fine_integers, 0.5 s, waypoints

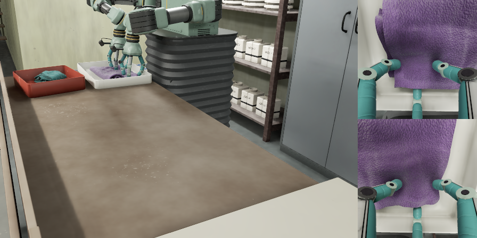R 347 -138 28, 9 0 -100, -51 -86 -4, 64, tips 0 -40 147, 34 20 147, -34 20 146. L 347 31 29, 9 0 -100, 48 -87 5, 65, tips 0 40 147, 37 -21 146, -33 -19 146. Base. Camera 944 1518 440, -47 -80 -37, -87 49 2
34658,-13840,2814,-30037,8327,-1384,6381,0,-4048,14674,3415,2020,14663,-3423,1985,14637,34664,3088,2887,30118,7808,1384,6476,0,3979,14660,3749,-2115,14624,-3309,-1929,14620,0,0,0

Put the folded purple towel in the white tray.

34673,-14360,5703,-30192,8368,-489,4758,0,-3562,14561,2876,1698,14491,-2891,1638,14489,34632,3557,5789,30319,7860,505,2702,0,2417,14301,1840,-1042,14157,-1508,-891,14100,3,-9,-3
